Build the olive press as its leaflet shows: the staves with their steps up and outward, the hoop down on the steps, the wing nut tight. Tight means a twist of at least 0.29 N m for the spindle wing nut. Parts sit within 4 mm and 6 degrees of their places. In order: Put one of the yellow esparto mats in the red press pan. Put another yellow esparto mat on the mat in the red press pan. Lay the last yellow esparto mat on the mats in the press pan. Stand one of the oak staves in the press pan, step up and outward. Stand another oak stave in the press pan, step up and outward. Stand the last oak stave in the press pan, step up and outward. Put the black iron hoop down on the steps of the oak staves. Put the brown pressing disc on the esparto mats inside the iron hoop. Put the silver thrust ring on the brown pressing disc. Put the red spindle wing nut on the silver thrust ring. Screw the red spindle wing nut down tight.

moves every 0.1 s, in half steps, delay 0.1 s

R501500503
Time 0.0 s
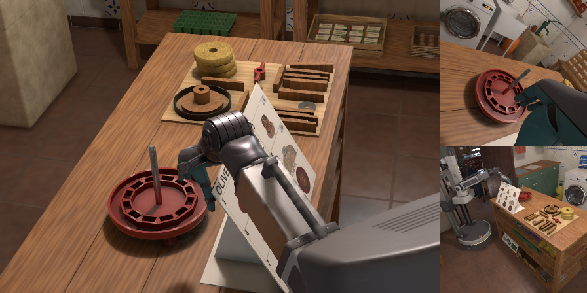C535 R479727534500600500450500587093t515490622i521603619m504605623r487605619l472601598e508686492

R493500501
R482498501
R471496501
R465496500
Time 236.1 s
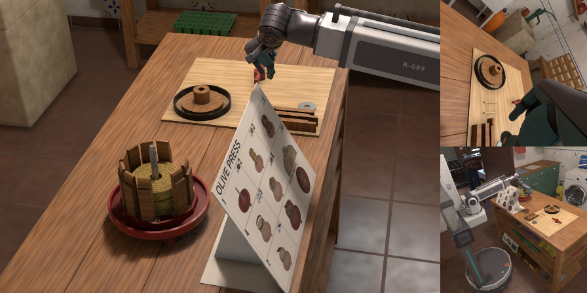C535 R527725650528595514455500589005t515531622i516565622m507536586r492531578l482532570e552681611

R585520538501556497500
R581534536500554496500
R570554532500554496500
R553576526500554496500
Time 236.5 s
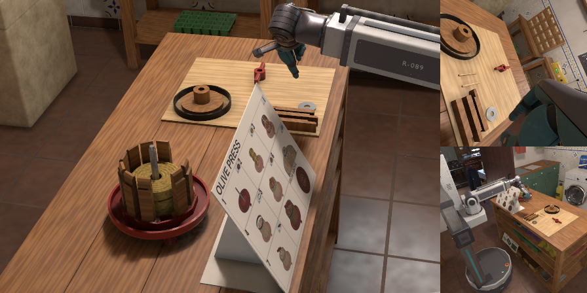C535 R544732657532595502493500600005t515531622i516565622m507536586r492531578l482532570e556686618

R533600519500550496500
R517614511501544497500
R507608505501530497500
R501592502499516498500
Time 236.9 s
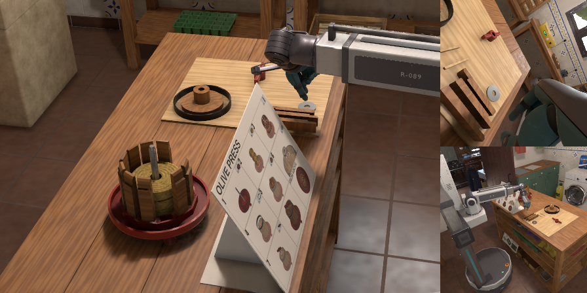C535 R550754659533594492524500597005t515531622i516565622m507536586r492531578l482532570e552704624

R498566501
R498542501500502500500
R498520501
hold
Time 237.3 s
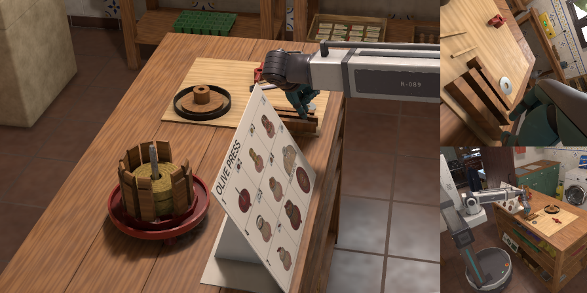C535 R549764659533594491527500596005t515531622i516565622m507536586r492531578l482532570e551713625

R500502500
hold
R498500501
hold
hold
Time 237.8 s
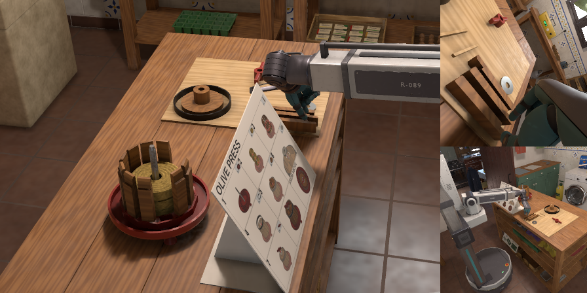C535 R549765659533594491527500596005t515531622i516565622m507536586r492531578l482532570e551713625

R497500499
hold
hold
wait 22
R502516499
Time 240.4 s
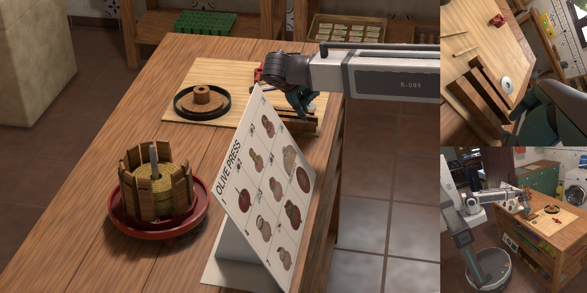C535 R549765659533594491527500596005t515531622i516565622m507536586r492531578l482532570e551713625

R505532497
R508538498
R510536497t500501500i499504500
R510532497t500504500i499505500
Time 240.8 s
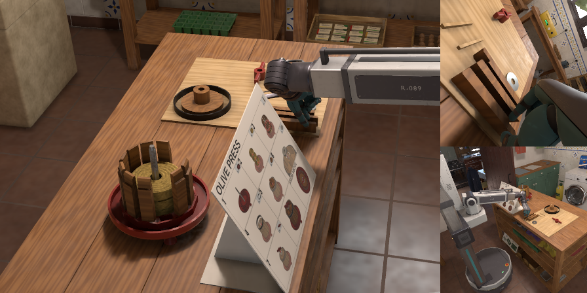C535 R551772658533594491527500596005t515531622i516566622m507536586r492531578l482532570e552719624

R508528498t500504500i499505500
R504516500t500504500i500505500
Rt500504500i500505500
Rt500501499i500501500
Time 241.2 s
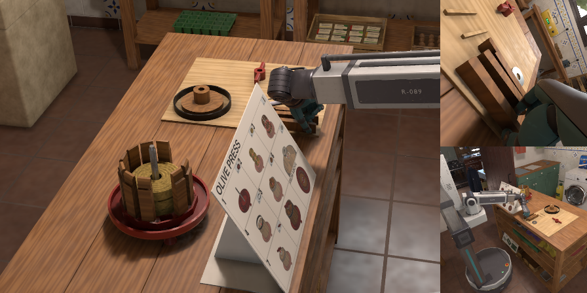C535 R552775658533594491527500596004t515536622i515572622m507537586r492531578l482532570e553722624

Rt501504498i501495500m500498496r500499496l501499497
Rt501504498l501499496
Rm500498496r500499496l502499496
Rt499495502i499505501m499501503r499501502l500501503
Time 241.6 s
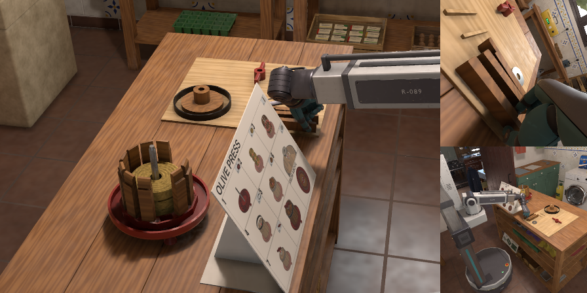C535 R552775658533594491527500596000t516539620i516567622m507535582r492530575l483531566e553722624

Rt499498502i499502501
Rt499499502i499498500
Rt500503500i500493499
Rt500504500i500493499
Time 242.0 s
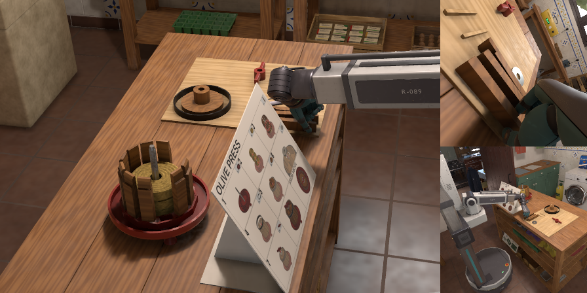C535 R552775658533594491527500596000t515537622i515567623m506536586r491532578l482532570e553722624

Rt500504500i500496500
Rt500500499i500503500
Rt501505498i501498500m500500499r500499498l501500499
Rt501506497i501495499m501498496r501499496l501499496
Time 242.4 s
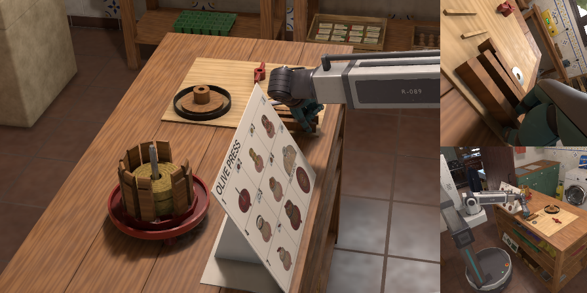C535 R552775658533594491527500596000t515538622i515566623m506536586r491531578l482532570e553722624

Rt501507498i501492499
Rt500507498m501498496r500499496l502499496
Ri500496499m500498496r500499496l501500496
Rt500509497i500495499m500498496r500499496l501500496
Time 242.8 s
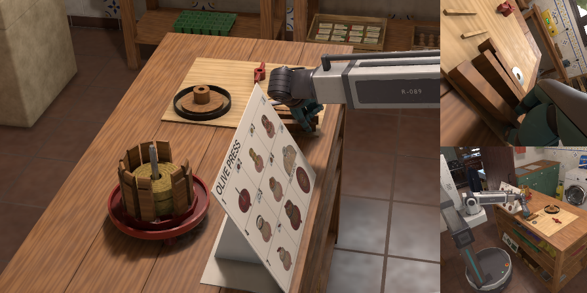C535 R552775658533594491527500596000t516539622i516562622m507535583r492530574l483531564e553722624

Rm500498496r500499496l501500497
Rt500510497i501495499m500499496r500499496l501500497
hold
R500502500t500509497m500499496r500499496l500500498
Ri501494499m500499496r500500496
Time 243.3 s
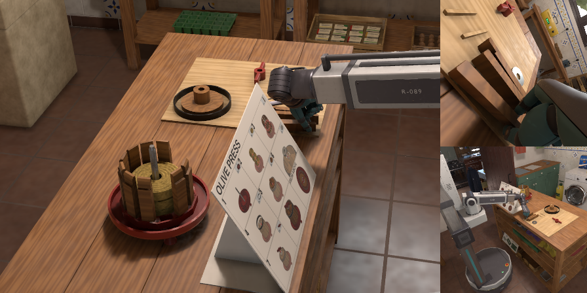C535 R552775658533594491527500596000t516541622i516563622m506534580r492529569l484531560e553722624

hold
Rm501499496
Rm501499496r500501498
hold
R496496502m500499497r500500498
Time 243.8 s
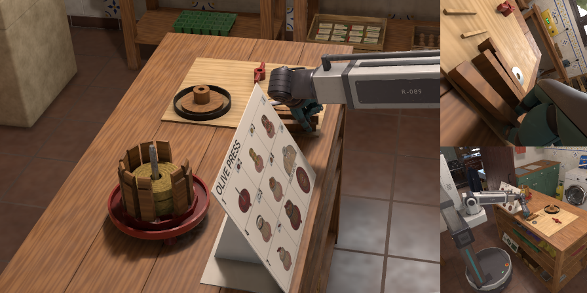C535 R552775658533594491527500596000t515541622i516563622m507533576r492529566l483531558e554722624

R493486504
R487472505
R482460505
R474442507
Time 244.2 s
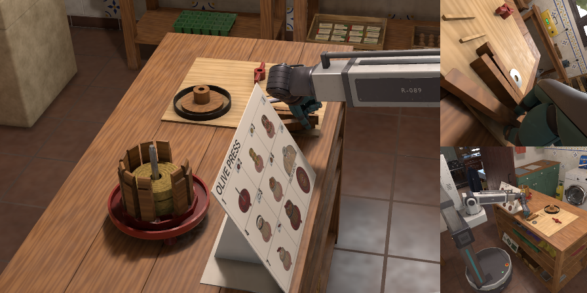C535 R551771658533594491527500596000t515541622i516562622m507533574r492529566l483531558e552717624

R467428511
R464420513
R463418511
R465420510
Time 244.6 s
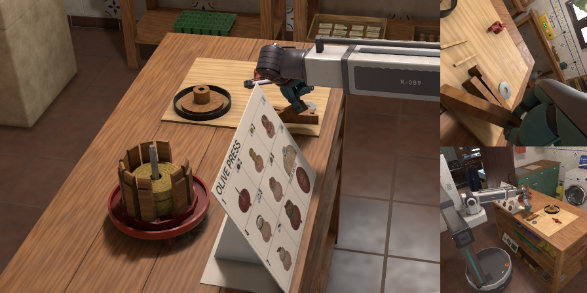C535 R544756660533594491527500596000t515541622i516562622m507533574r492529566l483531558e545704626

R467428511
R475446509
R483466507t502508497i500495499
R492484502
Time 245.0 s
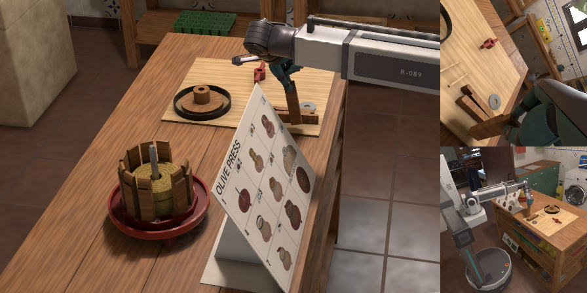C535 R538742662533594491527500596000t515541622i516562622m507533574r492529566l483531558e540694628

R496494502
hold
hold
R484496491t502509497i501494499m500500499r499500498
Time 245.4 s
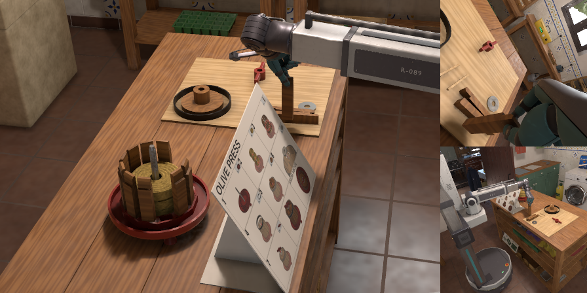C535 R538740662533594491527500596000t515541622i516562622m507533574r492529566l483531558e540693628

R465488478500496500500t502510496i501493498m500500498l501500500
R445478462500486500500m500500497r500500497
R430472451500474500500l501500499
R426472447500460500500t501509497
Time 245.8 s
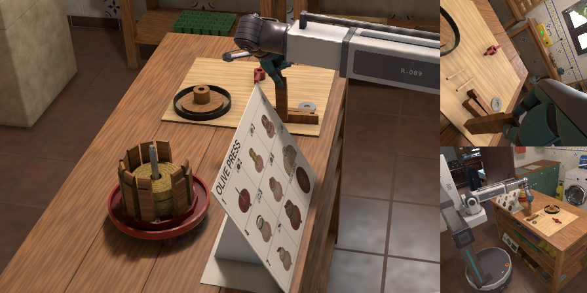C535 R529737656534594493520500598000t516542621i516563622m507533572r492529565l483531558e532690621

R429474450500450500500i501491498
R436476453498444501500
R439478456499442503500
R443478458499444503500
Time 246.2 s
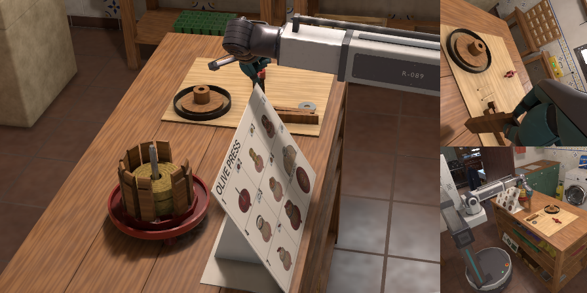C535 R515731646534594506483500599000t516542622i516563622m507533571r492529564l483531557e530685608

R446478459499444503500
R447478456498444501500
R450478454498444501500
R451476452499444503500
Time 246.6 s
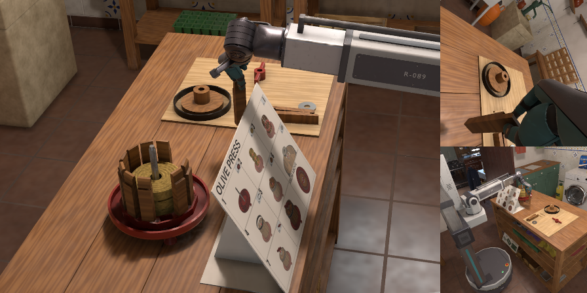C535 R503727637529594519445500584000t516542622i516563622m507533571r492529564l483531557e531681600

R454474450499442503500
R458474448499442503500
R461474449498444501500
R464474447498444501500
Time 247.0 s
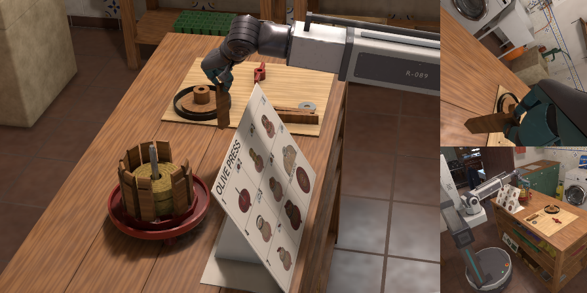C535 R493721626518594529416500555000t516542622i516563622m507533571r492529564l483531557e534677595

R465474444496444502500t500508496m500499499
R468474442496444502500
R473472442498442501500
R473472442498442501500
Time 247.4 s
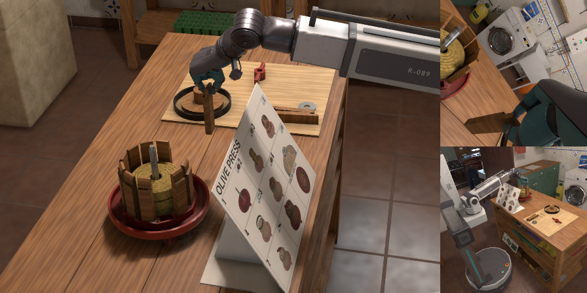C535 R486715613506594533401500517000t516542621i516563622m507532571r492529564l483531557e535672592

R473472442496444502500
R474472444496444502500
R474474444496444502500
R471472443497444499500
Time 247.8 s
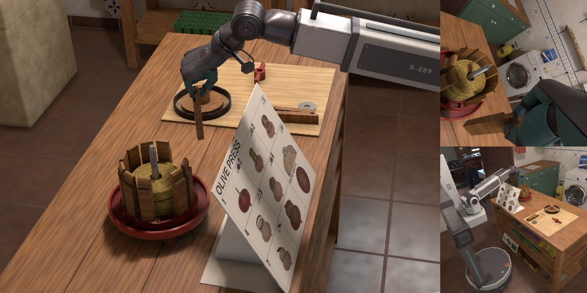C535 R480709600492594532403500475000t516542621i516563622m507532571r492529564l483531557e533667591

R471472443497442499500
R471472443496442500500
R472474445496444500500
R472472445498444501500
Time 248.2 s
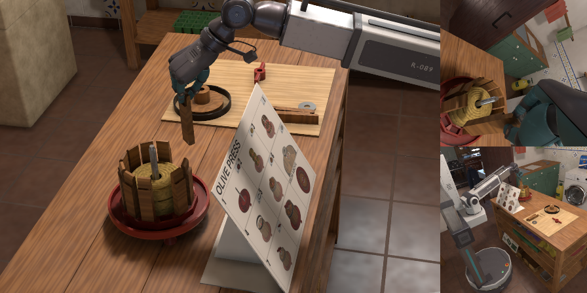C535 R474704587480595526421500438000t516542621i516563622m507532571r492529564l483531557e526662592

R472472445498444501500
R471472443497444499500
R469476444497442499500
R469486444497442499500
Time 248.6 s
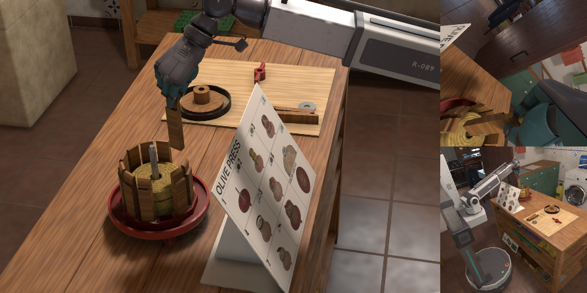C535 R467698574471595516452500412000t516542621i516563622m507532571r492529564l483531557e514656590

R469498444497444499500
R472520449496444497500
R478544460496444497500
R484574475497444499500
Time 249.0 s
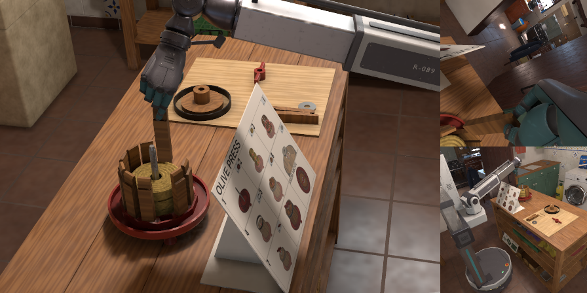C535 R461699562469595502492500400000t516542621i516563622m507532571r492529564l483531557e498659587

R492592489497448499500
R497602499499460498500
R499600503500476500500
R501582502500488500500
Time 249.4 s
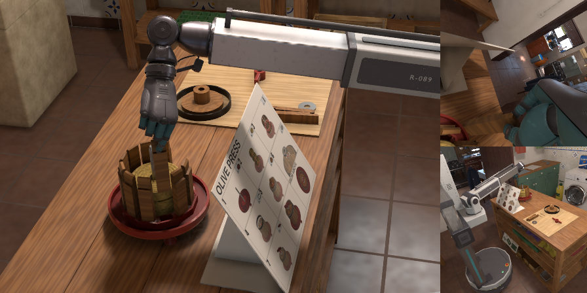C535 R460719559470595492525499403000t516542621i516563622m507532571r492529564l483531557e489677588

R502560504
R502542504
R499530503
R499518503
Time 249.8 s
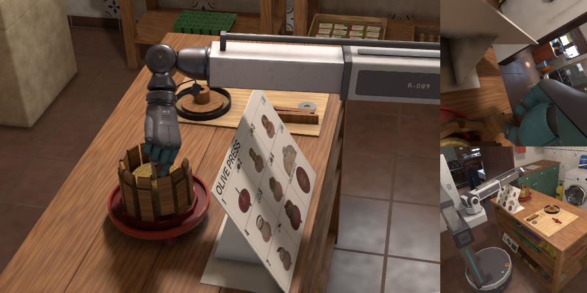C535 R460732559470595490528499404000t516542621i516563622m507532571r492529564l483531557e488686588

hold
hold
hold
hold
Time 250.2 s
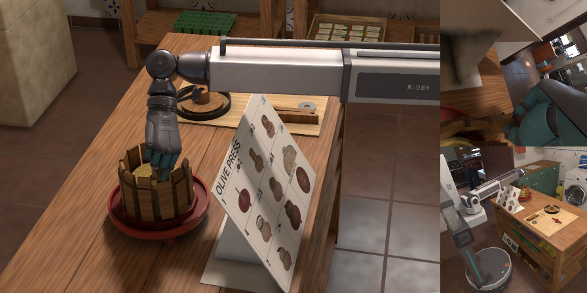C535 R460733559470595491528499404000t516542621i516563622m507532571r492529564l483531557e488687588

hold
R501496502
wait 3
R498500505
R499502510497500499500
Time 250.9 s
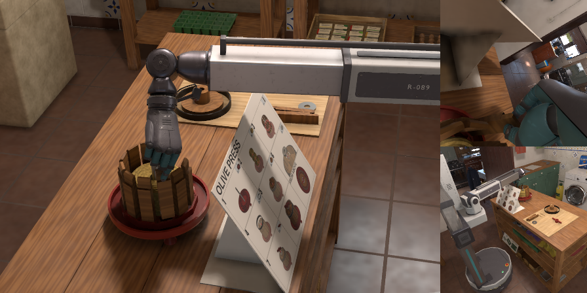C535 R460733559470595491528499404000t516542621i516563622m507532571r492529564l483531557e489686588

R498504513
R496504514497498499500
R495504512t500508497m500500499
R495506512497498499500
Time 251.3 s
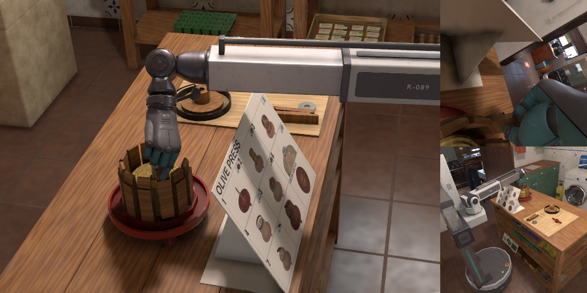C535 R459734561471595489529497404000t516542621i516563622m507532571r492529564l483531557e487688591

R497506511
R497506511
R498508508
R498510505
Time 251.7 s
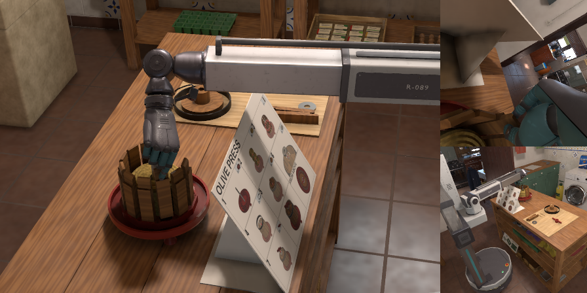C535 R458735563471595488529497404000t515542621i516562622m507532570r492529564l483531557e486689592

R500512504
R502512504
R501510502
R501510502
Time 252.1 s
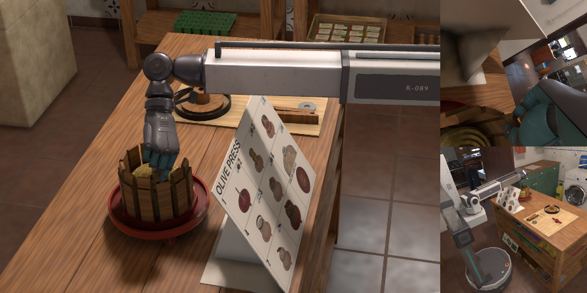C535 R459738563471595488529496404000t515542621i516562622m507532570r492529564l483531557e486692593

R501510502
R501510502498500501500
R499510503
R499510503
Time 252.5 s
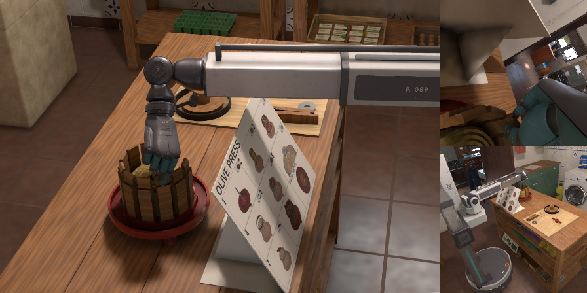C535 R459740563471595487529496404000t515542621i516562622m507532570r492529564l483531557e487694593

R501508502
hold
hold
hold
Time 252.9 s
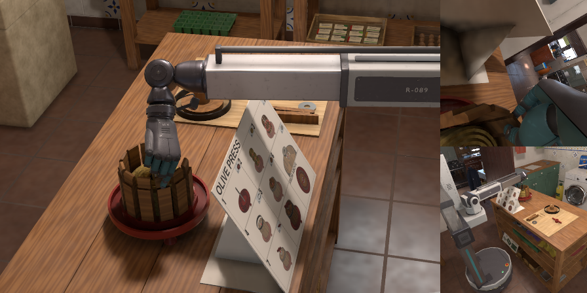C535 R459741563471595487529496404000t515542621i516562622m507532570r492529564l483531557e487695593

Rt501506498i501493499
Rt500502500i500498500r500500499
Rt500499500i500501500r500500499l500500499
Rr499500500l499500500
Rt500499500i500501500r499500500l500500501
Rr500500501l501500501
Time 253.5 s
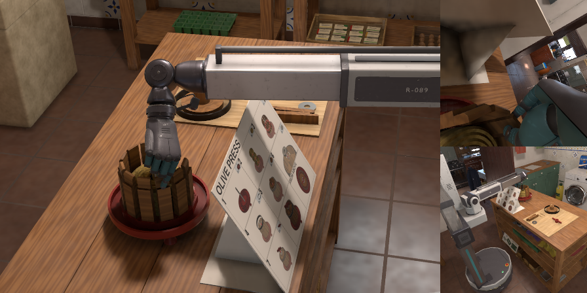C535 R459741563471595487529496404000t515540622i516564622m507532570r492529564l482531556e487695593

Rr501500500l501500500
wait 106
Rt500502500i500499500
Rt500498500i500502500
Rt501493499i500507500m500500503r499500503l500500502
Rt500488500i499510501m500499507r499501505l500500505
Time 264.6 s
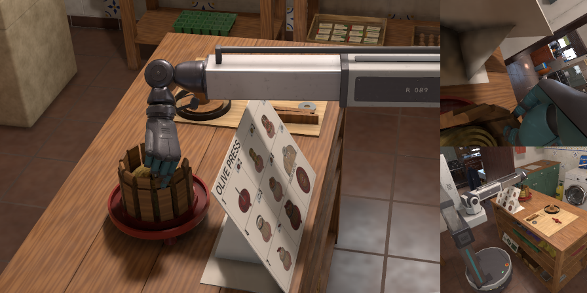C535 R459741563471595487529496404000t515539622i516565623m507532570r493529565l483531556e487695593

Rt500489500m500502508r499501505l499501510
Ri500503500m500501506l500500506
Rt500496500m499504507r500501503l500500506
Ri500499500m499503508r500501503l500500505
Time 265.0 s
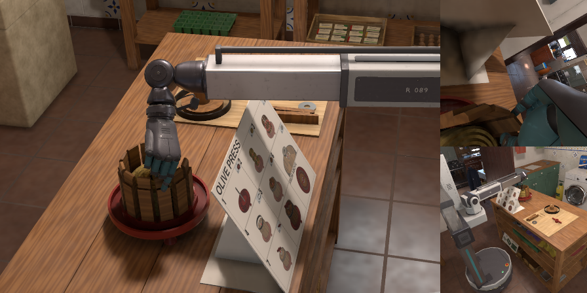C535 R459741563471595487529496404011t515528622i515573623m507533578r492530571l482531564e487695593

Ri500498500m500502507r499501503
Rm500501504r499501503
Ri500497500r499501503l501501502
Rl501501502
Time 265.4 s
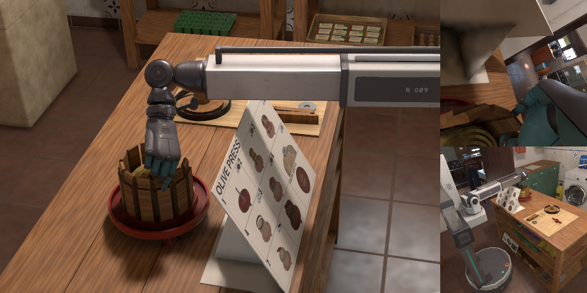C535 R459741563471595487529496404012t515526622i515570623m506536586r491532577l482531569e487695593

Rr500500502
R499494503l500501501
R499480503l500501501
R500460504t501498500i500501500
R502438508
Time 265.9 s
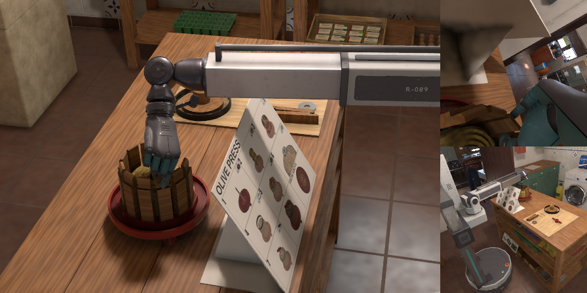C535 R459737563471595487529496404012t515526622i515570623m506536586r491532579l482532570e487691593

R506430524500508500500t500499500
R516450562500524500500
R523476592500538500500
R526494593501548497500
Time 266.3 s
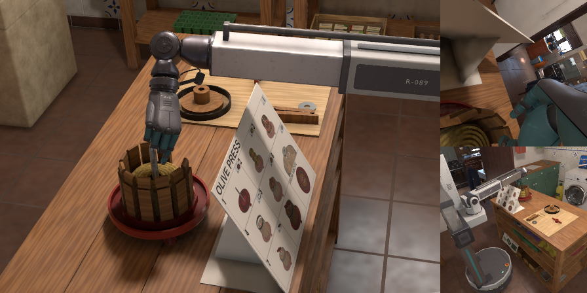C535 R462727575469595492514496401014t515524622i515570623m506536586r491532579l482532570e494682602

R522502582501554497500
R519508572501554497500
R517508568502554499500
R518508566502556499500
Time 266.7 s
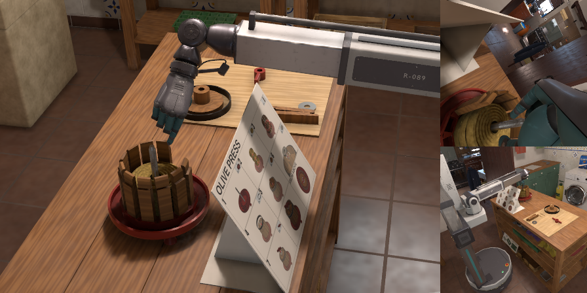C535 R466728591471595504475496403014t515525622i515570623m506536586r491532579l482532570e508683611

R518508567501556497500
R517508568501556497500
R516508567501556497500
R516508567500556500500
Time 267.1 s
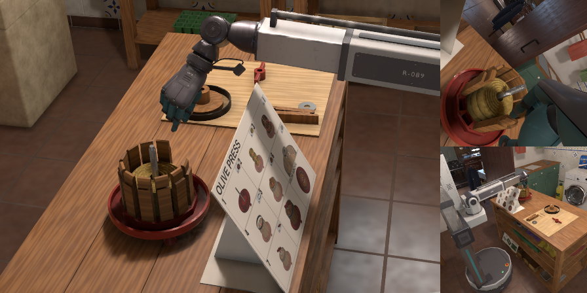C535 R470730605477596515438497422014t515525622i515570623m506536586r491532579l482532570e520684615

R516508567500554500500
R517508568501554497500
R517510568501556497500
R518510567499556498500
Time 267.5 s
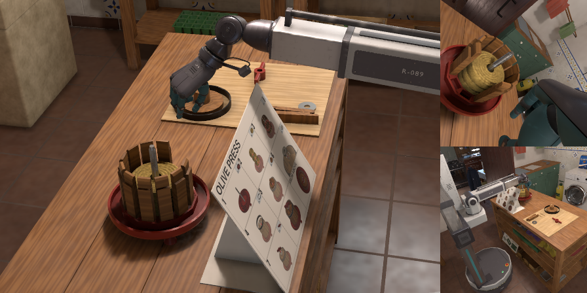C535 R474732620485597522412497453014t515525622i515570623m506536586r491532579l482532570e527686617

R522508565500556500500
R525508564502556499500
R529508562501554497500
R531510561499554498500
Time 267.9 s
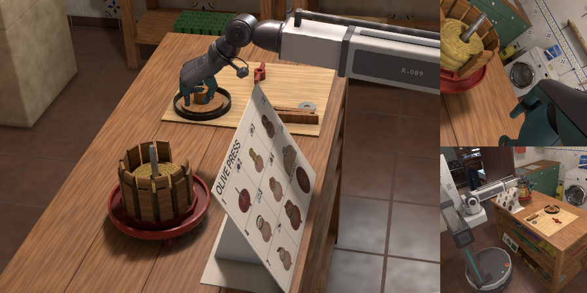C535 R479733633496597524400498491014t515525622i515570623m506536586r491532579l482532570e532687619

R535510561499556498500
R541510558499556498500
R543508554499556498500
R547508552499556498500
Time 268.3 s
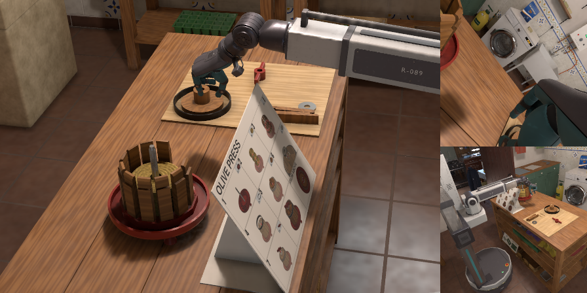C535 R488735645505597522405498532014t515525622i515570623m506536586r491532579l482532570e536688620

R548508551500556500500
R549508548500556500500
R549508548499556498500
R550508550499556498500
